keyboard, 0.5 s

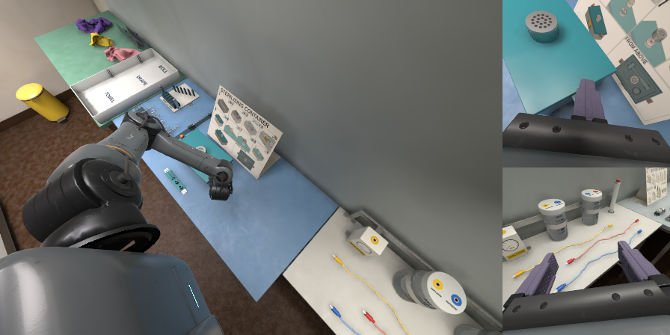R 275 647 -270, 94 35 4, 12 -21 -97, 94. L -143 804 392, -12 65 75, 99 0 16, 0. Base. Head 57 64. Camera 927, 0 90 45, 100 0 0

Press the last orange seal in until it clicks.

L> f8 s1
